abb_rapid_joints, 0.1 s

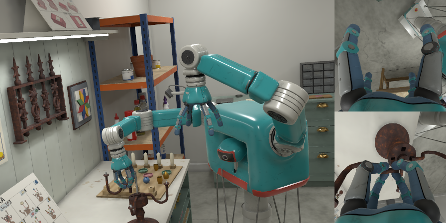R joints 84 41 -69 76 99 -93 -52, 513 -151 191, -13 8 -99, -24 96 11, 11, tips 0 -12 121, 13 0 121, 0 13 121, -12 0 121. L joints 119 72 -72 92 -55 115 -34, 384 274 490, 0 0 -100, 0 -100 0, 126, tips 0 73 123, 73 0 123, 0 -73 123, -73 0 123. Torso joints 451. Base. Camera 891 1271 774, -37 -91 -20, -91 39 -9
T_ROB_R: MoveAbsJ [84.5,40.6,-69.4,76.3,99.1,-93.4,-51.6], vmax, fine, tool0;
T_ROB_R: g_MoveTo 11.1;
T_ROB_R: Set_thumb [0.0,-11.7,120.9];
T_ROB_R: Set_index [12.6,0.0,121.4];
T_ROB_R: Set_middle [0.0,12.8,121.3];
T_ROB_R: Set_ring [-12.1,0.0,121.0];
T_ROB_L: MoveAbsJ [119.1,71.7,-71.6,92.3,-55.2,115.3,-34.4], vmax, fine, tool0;
T_ROB_L: g_MoveTo 126.1;
T_ROB_L: Set_thumb [0.0,72.7,123.1];
T_ROB_L: Set_index [72.8,0.0,123.1];
T_ROB_L: Set_middle [0.0,-72.8,123.1];
T_ROB_L: Set_ring [-72.8,0.0,123.1];
Set_torso [450.9];
Set_base [0.0,0.0,0.0];

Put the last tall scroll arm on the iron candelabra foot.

T_ROB_R: MoveAbsJ [84.1,40.4,-69.3,76.0,99.2,-93.1,-51.4], vmax, fine, tool0;
T_ROB_R: g_MoveTo 0.0;
T_ROB_R: Set_thumb [0.0,4.3,110.7];
T_ROB_R: Set_index [-12.9,0.0,102.9];
T_ROB_R: Set_middle [1.0,-13.2,103.3];
T_ROB_R: Set_ring [12.5,0.0,104.1];
T_ROB_L: MoveAbsJ [119.1,71.8,-71.6,92.3,-55.2,115.3,-34.4], vmax, fine, tool0;
